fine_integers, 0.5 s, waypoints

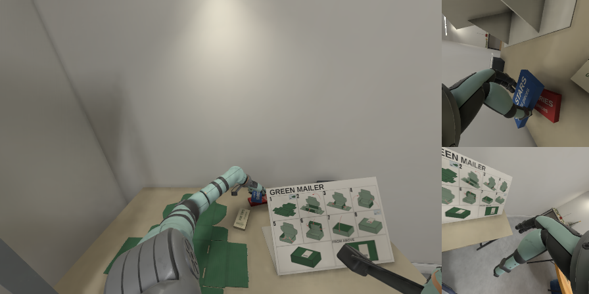R 339 44 342, 0 0 -100, 100 0 0, 81, tips 13 -10 103, 18 89 104, 3 90 105. L 519 568 76, 34 33 -88, -70 72 0, 48, tips 14 -7 105, 17 -70 105, 3 -67 105. Base. Head 62 21. Camera 93 83 645, 40 82 -40, 88 -47 -9
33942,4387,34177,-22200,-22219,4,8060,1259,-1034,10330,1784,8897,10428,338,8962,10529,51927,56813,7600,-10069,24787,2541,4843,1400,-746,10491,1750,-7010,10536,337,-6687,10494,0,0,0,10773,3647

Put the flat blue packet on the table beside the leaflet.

33947,4450,34169,-22203,-22220,26,8060,1258,-1031,10331,1785,8896,10429,337,8960,10529,46260,56681,6856,-10159,24720,2194,3343,1473,-1857,10451,1788,-6198,10435,355,-6392,10436,5,5,0,10772,3648
